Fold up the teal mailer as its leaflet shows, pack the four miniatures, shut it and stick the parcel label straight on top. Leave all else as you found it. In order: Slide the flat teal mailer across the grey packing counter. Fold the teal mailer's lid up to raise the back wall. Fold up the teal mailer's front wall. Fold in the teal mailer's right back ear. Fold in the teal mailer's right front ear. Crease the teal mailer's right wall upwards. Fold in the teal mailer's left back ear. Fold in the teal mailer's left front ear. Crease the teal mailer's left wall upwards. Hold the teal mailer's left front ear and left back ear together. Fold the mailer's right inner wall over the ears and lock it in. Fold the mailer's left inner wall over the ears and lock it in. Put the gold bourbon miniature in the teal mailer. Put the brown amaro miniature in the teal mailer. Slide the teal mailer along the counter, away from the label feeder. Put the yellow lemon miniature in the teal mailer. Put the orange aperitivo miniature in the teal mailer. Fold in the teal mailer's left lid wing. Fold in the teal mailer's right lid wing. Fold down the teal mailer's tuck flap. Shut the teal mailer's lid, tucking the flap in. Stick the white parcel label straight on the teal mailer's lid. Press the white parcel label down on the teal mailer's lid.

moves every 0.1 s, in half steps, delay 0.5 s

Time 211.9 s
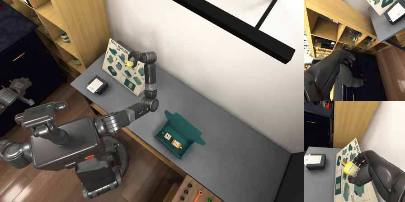C566 R487759435470595493460494591043t515518624i521578625m504574624r488571622l473572610e522769362 L330755375459590514476504403073t515497625i521409626m504409626r488409621l472408608e289749302

R395498458498492501500 L499498498
R397498459498492501500e453510531
R409498464500494500500e452512529
R428498470501496502500
R459498481
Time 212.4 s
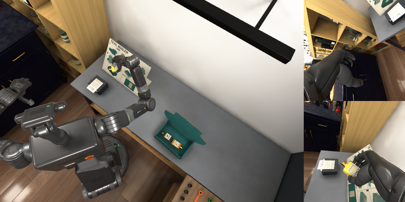C566 R460760424470595492455493589043t515518624i521578625m504574624r488571622l473572610e516773364 L330755374459590514476504403073t515497625i521409626m504409626r488409621l472408608e289749302

R485496492
hold
hold
R502498499
hold
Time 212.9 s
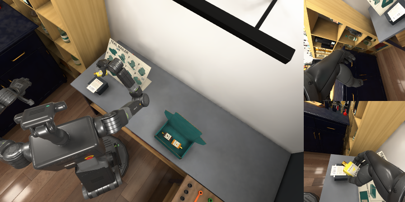C566 R436760414470595489450494586043t515518624i521578625m505574624r488571622l473572610e505776372 L329755374460590514476504403073t515497625i521409626m504409626r488409621l472408608e289749302

hold
R502500499 L500498496
hold
hold
L501498497
